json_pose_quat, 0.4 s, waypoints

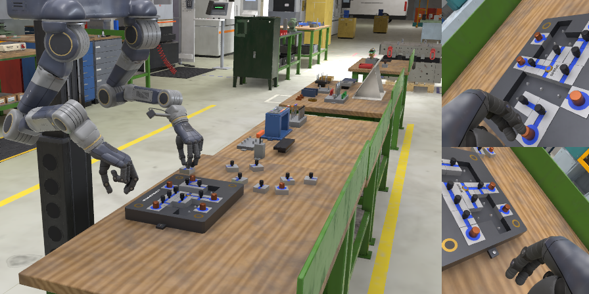R 281 -289 133, 0 1 -100, 86 51 1, 29, tips 15 25 124, 24 69 126, 6 69 125, -10 40 66, -21 39 59. L 298 117 91, 3 -3 -100, -89 46 -4, 21, tips 15 -29 124, 24 -65 126, 6 -65 125, -10 -41 61, -22 -39 55. Base. Camera 1036 -1453 640, -35 90 -27, 93 37 2
{"right": {"position": [0.281, -0.289, 0.133], "rotation": [0.000, -0.497, -0.868, -0.003], "gripper": 0.029, "thumb": [0.015, 0.025, 0.124], "index": [0.024, 0.069, 0.126], "middle": [0.006, 0.069, 0.125], "ring": [-0.010, 0.040, 0.066], "little": [-0.021, 0.039, 0.059]}, "left": {"position": [0.298, 0.117, 0.091], "rotation": [0.005, -0.520, 0.854, -0.019], "gripper": 0.021, "thumb": [0.015, -0.029, 0.124], "index": [0.024, -0.065, 0.126], "middle": [0.006, -0.065, 0.125], "ring": [-0.010, -0.041, 0.061], "little": [-0.022, -0.039, 0.055]}, "base": [0.000, 0.000, 0.000]}

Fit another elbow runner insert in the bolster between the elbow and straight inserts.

{"right": {"position": [0.280, -0.288, 0.133], "gripper": 0.030, "thumb": [0.015, 0.024, 0.124]}, "left": {"position": [0.231, 0.259, 0.084], "rotation": [0.001, -0.565, 0.825, -0.005], "gripper": 0.022, "ring": [-0.010, -0.041, 0.065], "little": [-0.021, -0.039, 0.059]}}
